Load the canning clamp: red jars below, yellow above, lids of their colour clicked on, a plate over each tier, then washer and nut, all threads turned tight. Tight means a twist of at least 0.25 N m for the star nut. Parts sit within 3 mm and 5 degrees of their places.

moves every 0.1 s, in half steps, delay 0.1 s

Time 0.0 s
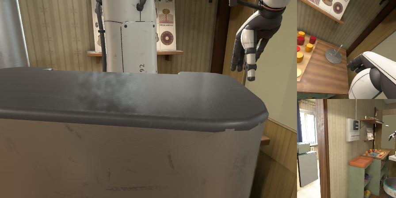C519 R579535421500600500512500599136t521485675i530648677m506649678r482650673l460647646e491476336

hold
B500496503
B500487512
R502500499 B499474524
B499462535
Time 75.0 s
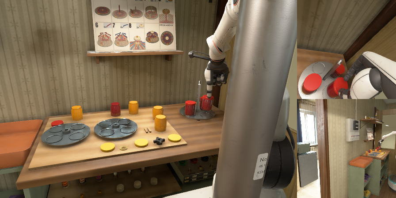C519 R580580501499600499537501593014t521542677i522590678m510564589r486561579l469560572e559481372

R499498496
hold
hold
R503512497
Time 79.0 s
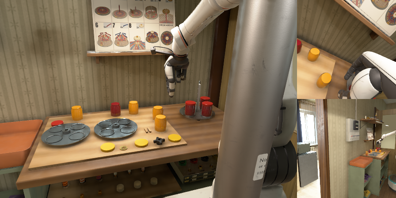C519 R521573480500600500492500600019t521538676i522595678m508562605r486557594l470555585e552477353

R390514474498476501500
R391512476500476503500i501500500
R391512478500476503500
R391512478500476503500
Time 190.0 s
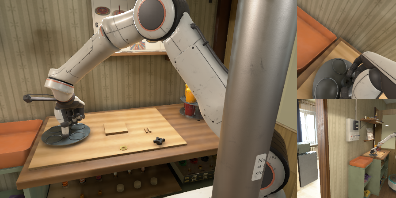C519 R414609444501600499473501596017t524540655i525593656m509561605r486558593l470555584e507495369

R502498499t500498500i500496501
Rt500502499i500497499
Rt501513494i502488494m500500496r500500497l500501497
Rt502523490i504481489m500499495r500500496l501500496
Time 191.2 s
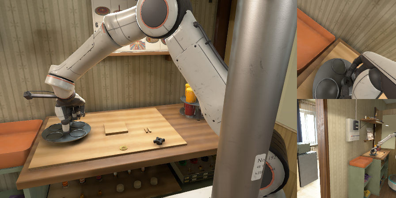C519 R416604444501600499473501596011t524543654i529589656m509561593r486558583l470558575e511492367

R591466516500506500500i501476487m500502498r500502498l500501498
R599468520500506500500
R599470520500508500500
R601472518499508498500t508524489i491478487m500501499r499502499
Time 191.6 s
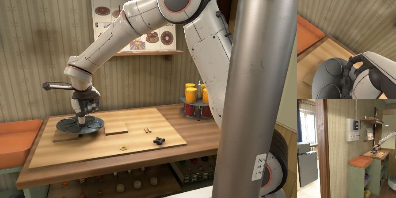C519 R436598448499600499478501597010t520544654i540586656m509563590r486560580l469559573e525484364

R601470518500508497500
R605468520500508497500
R601470518499508498500t509524488i494476485r500500499
R601470518499508498500
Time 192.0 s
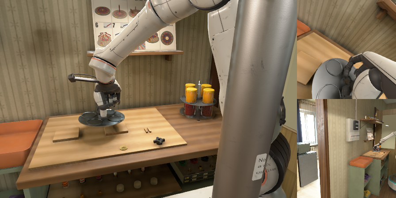C519 R457592452499600499484501599011t522544654i535588657m509564589r485561580l469559572e537479358

R601470518500508497500
R602470520502508499500i504477488
R602470520500508500500
R602470520499508498500
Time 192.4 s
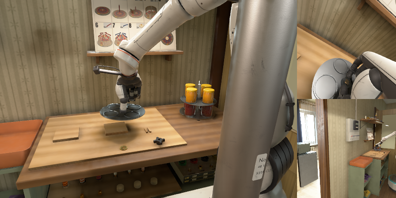C519 R479586457499600499489501599013t529543655i525589656m509564589r486561579l469559572e548477351

R602468520500508497500
R602470520500508497500
R602468520500508497500
R599470520500508497500
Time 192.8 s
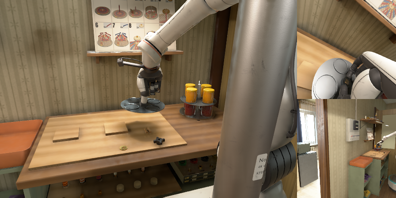C519 R501580461499600499495501600013t529542655i525589656m509564589r486561579l469559572e554476344

R599470520500508497500
R603470521499508498500
R602470520500508500500
R601470521502508499500
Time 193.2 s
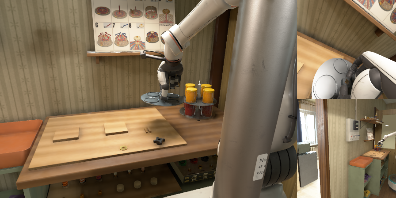C519 R522574466498600498501502600013t529542655i525589656m509564589r486561579l469559572e556476339

R602468520500508497500t501525488i505477487
R599470520500508497500
R599470520500508497500
R602470520500508497500
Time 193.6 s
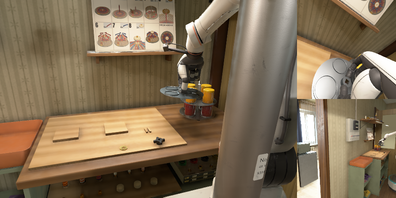C519 R544568470498600499506501600013t528543654i528589657m509564589r486561579l469559572e555476339

R596472519500508497500
R592474518502508499500i501476486
R577476515502506499500
R556482510500504497500
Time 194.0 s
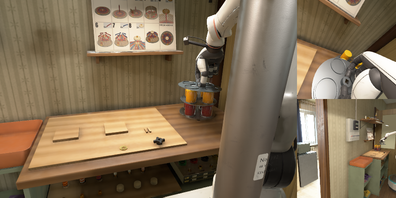C519 R565563475498600499512501599012t526543654i534588657m509564589r486561579l469559572e555476342

R532488506i495476485
hold
hold
Rt503525489i505477487
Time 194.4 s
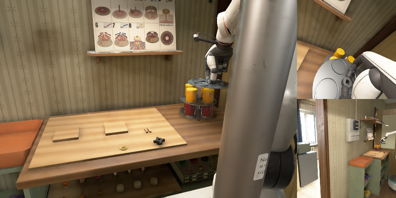C519 R571561476499600499513501599013t527542655i525589656m509564589r486561579l469559572e555476343

hold
hold
hold
R499498498i501476486
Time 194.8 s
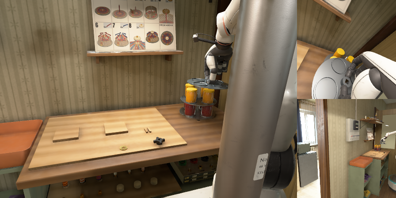C519 R570561476499600499513501599013t527543655i529589657m509564589r486561579l469559572e555476343

R497498497
hold
hold
R500498500
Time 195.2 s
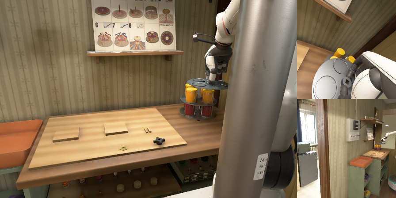C519 R570561476500600499513501599013t528542655i525588656m509564589r486561579l469559572e555476343

R500498503
R500498516
R499498535500498500500
R500498564500496500500
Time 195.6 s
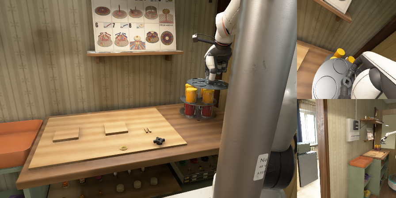C519 R570561478500600499513501599013t528542655i525588656m509564589r486561579l469559572e556476347

R500500585502494499500
R499500599502494496500
R499500599502494496500
R499498594503492497500
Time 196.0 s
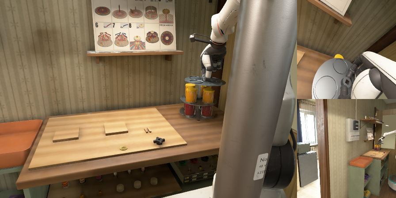C519 R570561494501600498509501600013t528542655i525588656m509564589r486561579l469559572e558478361

R500502582504494499500
R499508557504496499500
R498518528t501525489
R499518508
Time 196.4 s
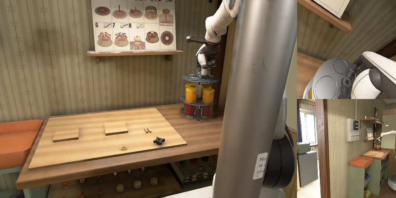C519 R570564513503600498504502600013t528542655i525588656m509564589r486561579l469559572e560484379

R500518500
R500514497
R500514497
R499512498
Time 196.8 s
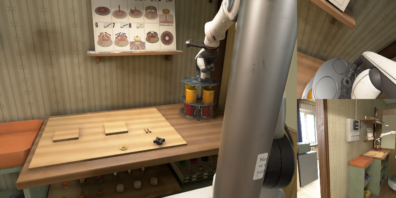C519 R570568514503600500504500600013t527542655i525588656m509564589r486561579l469559572e560485380

R500514497
R500514497
R500512497
hold
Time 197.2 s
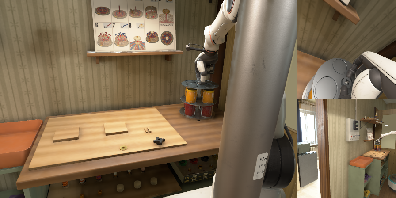C519 R570572514503600500504500600013t527542655i525588656m509564589r486561579l469559572e560485380

hold
hold
hold
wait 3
R502498499501504502500
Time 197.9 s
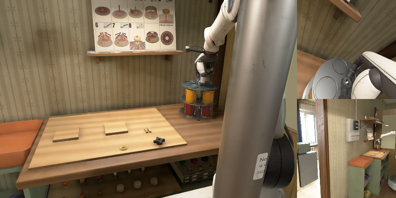C519 R570573514503600500504500600013t527542655i525588656m509564589r486561579l469559572e560485380

R502500499501510502500
R500502497501510502500t501525489i505477486
R499502498500510500500
R499504498
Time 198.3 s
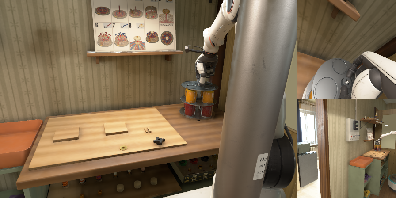C519 R570573513502600500511499599013t526542655i533588656m509564589r486561579l469559572e559485380

R499508498500502500500
R500508500
hold
Rt505525489i492479487
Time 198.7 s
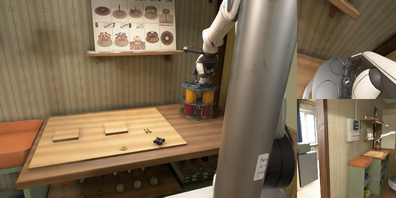C519 R570574513501600501513499599011t525542654i538585655m509564589r486561579l469559572e559485380

hold
Rt506523490
R504496499500496500500t504520492i498482490
R506494498500492500500t504517493i499484491
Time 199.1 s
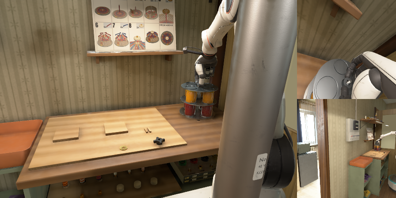C519 R569575514502600501512499599013t525542655i529588656m509564589r486561579l469559572e559485380

R506492498500490500500t504515494i500486493
R506492498500490500500t504514494i502488493
Rt503513495i502489494
R506492498i501490494
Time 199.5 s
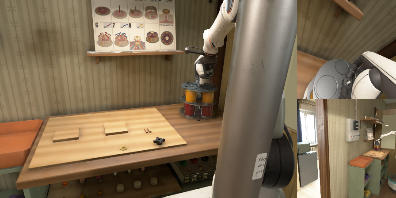C519 R569574514502600500505499600014t527541655i525588656m509564589r486561579l469559572e560485380

Ri501490495
Rt501512495
Rt501511496
R504492499500498500500i501491496
R504492499500496500500
R503494497501496502500
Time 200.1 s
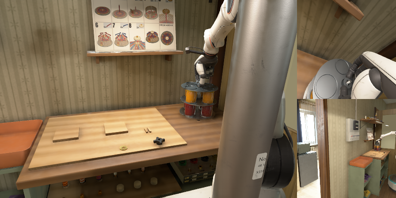C519 R569574514502600500503500600014t527541655i525588656m509564589r486561579l469559572e560485381

R502494499501496502500
hold
hold
R502496499t500508497i501493497
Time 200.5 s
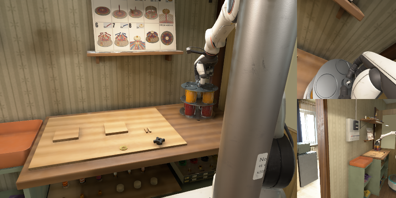C519 R569574514502600501501499600014t527542655i525588656m509564589r486561579l469559572e560485381

R502498499t500503499i500498499
Rt500499500i500501500
R503498497t500499500i500501500
R505500496500504503500t500498500i500502500
R503502495497508505500t500498500i500502500
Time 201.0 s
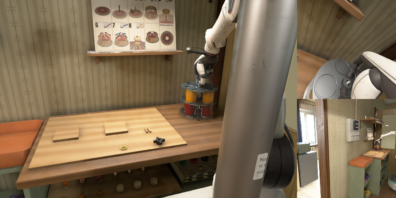C519 R569574514501600501502499600017t527539656i525591656m509564589r486561579l469559572e560485381

R502502496t499494500i499506499m500499502r500499502l500499502
Rt498497499i499507500m500499508
Rt497498499i499505500m500499508r500497508l501497507
Ri500501500m500500509r500498506l501499504
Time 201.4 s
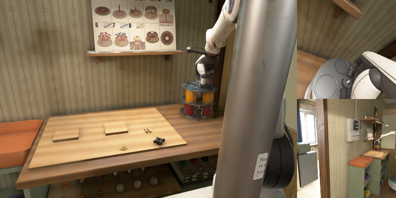C519 R570575513499600499504501600023t526535655i524597656m509563594r486560582l468558574e560485381

Rm500499508l501498508
Rt500501500i500500501m500499507r500500503
Rt500507500i500496501r500499507l501499506
Rt500506500
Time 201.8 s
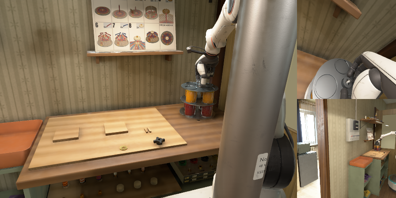C519 R570575513499600499504501600021t524537655i524596656m509562605r486557590l469555584e560485381

Ri501495500l501500501
Rt500497500i501495500
Ri501495500
Rt500498500i499500500
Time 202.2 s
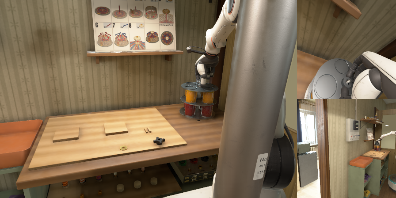C519 R570575514499600499504501600017t524538655i525591657m509562605r486557594l470555585e560485381

Rt500503499i500498499m500500499r500500499l500500499
Rt501507498i501495498m500500496r500500496l501500496
Rt501509497i502492497m500500495r500500496
R500498497501500502500i501493497m500500495r500500496l501501496
R500498497501498502500t500508498i501491497m500500495r500500496l501501496
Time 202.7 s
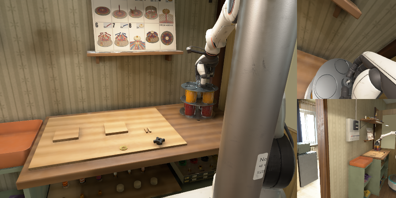C519 R570575514499600499504501600013t524541654i525590656m509562601r486557590l470555581e560485381

R500496497500492500500m500500496r500501496
R500496497500490500500m500500496r500501496l501501497
R500498497500488500500m500500496r500501496l500501497
R500498497500490500500
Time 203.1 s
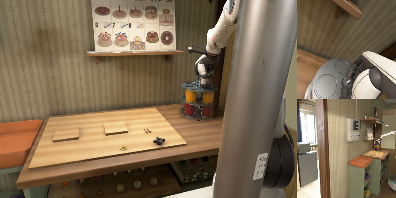C519 R570575513499600499499501600013t525542654i525590656m509562595r486557585l470557577e561486382

Rm500500496r499501496l500501497
hold
Rm500501497r499502498l500501498
hold
